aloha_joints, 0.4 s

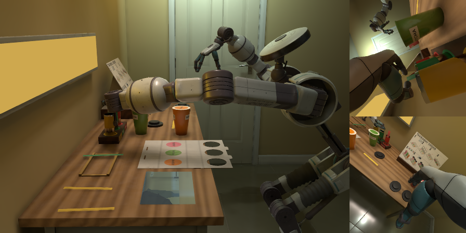R joints 144 100 -63 121 -78 92 -166, 479 -519 1111, 0 0 -100, 98 17 0, 119, tips 21 -14 152, 30 130 154, 6 130 155. L joints 143 28 -121 58 27 58 -2, 1016 23 1023, 70 -70 -16, 69 72 -9, 11, tips 24 -36 133, 26 -80 135, 9 -54 92. Torso joints 245. Base. Camera 695 1651 1359, 0 -97 -25, -100 0 -1
[2.494, 0.485, -2.106, 1.013, 0.468, 1.006, -0.036, 0.09, 0.024, -0.036, 0.133, 0.026, -0.080, 0.135, 0.009, -0.054, 0.092, 2.517, 1.748, -1.101, 2.104, -1.357, 1.609, -2.902, 1.00, 0.021, -0.014, 0.152, 0.030, 0.130, 0.154, 0.006, 0.130, 0.155, 0.245, 0.000, 0.000, 0.000]

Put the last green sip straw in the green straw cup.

[2.511, 0.503, -2.105, 1.038, 0.463, 1.000, -0.028, 0.10, 0.024, -0.035, 0.133, 0.025, -0.081, 0.135, 0.009, -0.054, 0.092, 2.518, 1.748, -1.101, 2.105, -1.356, 1.610, -2.901, 1.00, 0.021, -0.014, 0.152, 0.030, 0.130, 0.154, 0.006, 0.130, 0.155, 0.245, 0.000, 0.000, 0.000]
